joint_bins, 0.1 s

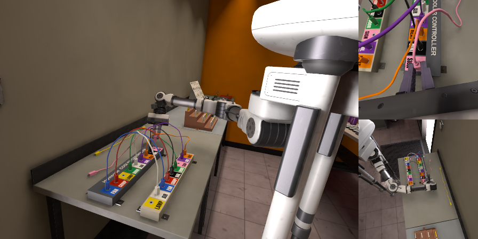R joints 40 86 -88 68 123 -101 -104, 772 29 89, -45 45 -77, 70 71 1, 12. Torso joints 659. Base. Camera 21 561 449, 71 -65 -27, -66 -75 8

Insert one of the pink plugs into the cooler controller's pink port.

129 126 128 130 127 130 129 22 128 128 128 128
